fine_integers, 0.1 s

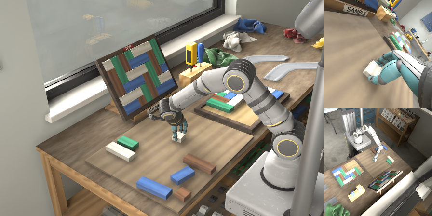R 503 3 31, 0 0 -100, 17 -99 0, 36, tips 13 15 105, 18 64 105, 3 64 105. Base. Camera -294 1040 959, 55 -65 -52, -78 -63 -3
50287,271,3139,-31285,-2614,8,3640,1305,1539,10458,1768,6441,10530,340,6436,10512,0,0,0

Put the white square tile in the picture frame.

50631,-620,7304,-31228,-3296,9,2154,1395,2855,10241,1751,5607,10418,345,5904,10406,1,10,0
